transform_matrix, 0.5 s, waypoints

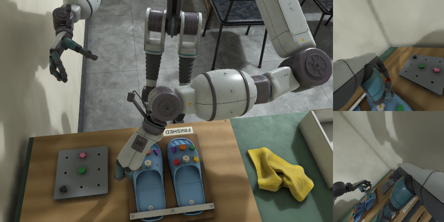R 333 -327 160, 54 81 -25, 84 -53 9, 119, tips 21 -14 152, 30 130 154, 6 130 155. L 695 -77 111, 11 -17 -98, -94 32 -16, 5, tips 24 -38 133, 27 -73 136, 9 -55 79. Base. Camera 979 40 875, -56 -2 -83, -10 99 4
right matrix: 0.057 0.843 0.535 0.333 0.257 -0.530 0.808 -0.327 0.965 0.092 -0.247 0.160; gripper: 0.119; thumb: 0.021 -0.014 0.152; index: 0.030 0.130 0.154; middle: 0.006 0.130 0.155
left matrix: -0.335 -0.936 0.108 0.695 -0.934 0.315 -0.167 -0.077 0.122 -0.157 -0.980 0.111; gripper: 0.005; thumb: 0.024 -0.038 0.133; index: 0.027 -0.073 0.136; middle: 0.009 -0.055 0.079
base: 0.000 0.000 0.000

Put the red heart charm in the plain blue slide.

right matrix: 0.057 0.843 0.535 0.333 0.258 -0.530 0.808 -0.327 0.965 0.092 -0.247 0.160
left matrix: -0.576 -0.804 0.146 0.662 -0.799 0.516 -0.309 0.024 0.173 -0.295 -0.940 0.107; gripper: 0.000; thumb: 0.025 -0.044 0.131; index: 0.028 -0.067 0.133; middle: 0.009 -0.055 0.078
